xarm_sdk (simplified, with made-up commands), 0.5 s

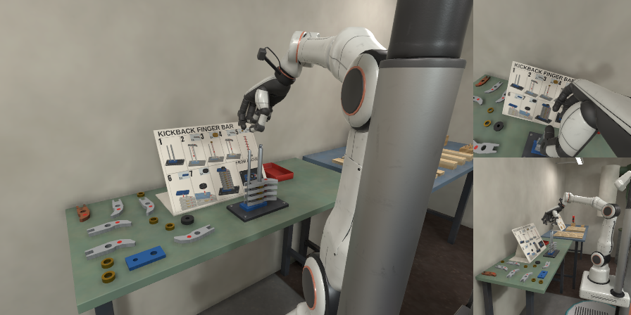R 513 -104 280, 0 32 -95, 99 -15 -5, 23, tips 24 36 155, 24 97 156, 9 62 105, -14 57 93, -31 56 82. Base. Camera -155 380 451, 79 -53 -30, -55 -84 2
arm.set_servo_cartesian([512.6, -103.7, 279.6, -177.3, -18.5, 80.7])
arm.set_gripper_position(141)
arm.move_thumb(23.5, 35.7, 154.9)
arm.move_index(24.1, 97.3, 156.3)
arm.move_middle(9.1, 61.9, 104.7)
arm.move_ring(-13.9, 57.4, 93.2)
arm.move_little(-30.8, 56.5, 82.3)
base.move(0.0, 0.0, 0.0)

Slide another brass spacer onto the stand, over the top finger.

arm.set_servo_cartesian([527.0, -2.8, 264.2, -177.3, -18.8, 62.1])
arm.set_gripper_position(143)
arm.move_thumb(23.4, 35.7, 155.0)
arm.move_middle(9.1, 61.9, 105.6)
arm.move_ring(-14.0, 57.6, 93.0)
arm.move_little(-29.8, 55.5, 84.5)
base.move(-0.2, 0.0, 0.0)
